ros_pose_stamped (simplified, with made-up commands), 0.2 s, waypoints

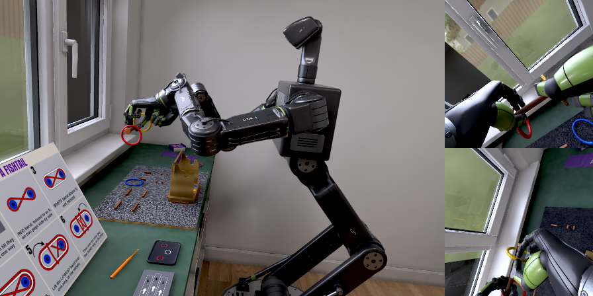R 596 -59 283, 75 61 -28, 35 -71 -61, 0, tips 19 33 107, 20 52 108, 6 44 68, -10 41 60, -22 40 54. L 616 27 261, 35 1 -94, -94 6 -35, 9, tips 15 -34 125, 23 -58 125, 6 -58 125, -10 -43 56, -22 -42 51. Base. Camera 285 1239 515, 1 -97 -24, -99 -3 10
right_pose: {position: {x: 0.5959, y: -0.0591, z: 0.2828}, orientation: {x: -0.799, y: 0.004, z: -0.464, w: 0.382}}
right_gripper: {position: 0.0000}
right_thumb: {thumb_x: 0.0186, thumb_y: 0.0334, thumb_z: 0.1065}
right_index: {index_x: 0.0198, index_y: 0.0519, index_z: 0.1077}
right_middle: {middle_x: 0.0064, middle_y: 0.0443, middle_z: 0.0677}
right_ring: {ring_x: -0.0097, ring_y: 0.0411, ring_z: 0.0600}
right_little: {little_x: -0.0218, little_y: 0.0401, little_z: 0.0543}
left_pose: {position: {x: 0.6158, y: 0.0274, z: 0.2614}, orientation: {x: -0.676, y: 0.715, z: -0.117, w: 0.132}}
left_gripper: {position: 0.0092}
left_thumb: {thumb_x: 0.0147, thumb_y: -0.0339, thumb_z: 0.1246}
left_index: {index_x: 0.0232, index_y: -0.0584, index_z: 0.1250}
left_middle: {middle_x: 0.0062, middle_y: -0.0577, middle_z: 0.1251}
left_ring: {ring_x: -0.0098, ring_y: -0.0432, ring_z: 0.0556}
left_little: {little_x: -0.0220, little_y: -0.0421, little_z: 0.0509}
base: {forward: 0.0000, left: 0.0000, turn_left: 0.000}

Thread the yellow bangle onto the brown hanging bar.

right_pose: {position: {x: 0.5931, y: -0.0380, z: 0.2735}, orientation: {x: -0.778, y: -0.006, z: -0.490, w: 0.392}}
right_gripper: {position: 0.0006}
right_thumb: {thumb_x: 0.0186, thumb_y: 0.0341, thumb_z: 0.1059}
right_index: {index_x: 0.0201, index_y: 0.0493, index_z: 0.1062}
right_middle: {middle_x: 0.0064, middle_y: 0.0436, middle_z: 0.0669}
right_little: {little_x: -0.0216, little_y: 0.0401, little_z: 0.0544}
left_pose: {position: {x: 0.6158, y: 0.0272, z: 0.2617}, orientation: {x: -0.676, y: 0.716, z: -0.117, w: 0.133}}
left_gripper: {position: 0.0000}
left_thumb: {thumb_x: 0.0146, thumb_y: -0.0455, thumb_z: 0.1211}
left_index: {index_x: 0.0224, index_y: -0.0537, index_z: 0.1235}
left_middle: {middle_x: 0.0060, middle_y: -0.0518, middle_z: 0.1224}
left_ring: {ring_x: -0.0099, ring_y: -0.0434, ring_z: 0.0555}
left_little: {little_x: -0.0213, little_y: -0.0413, little_z: 0.0516}
base: {forward: 0.0000, left: 0.0001, turn_left: 0.000}
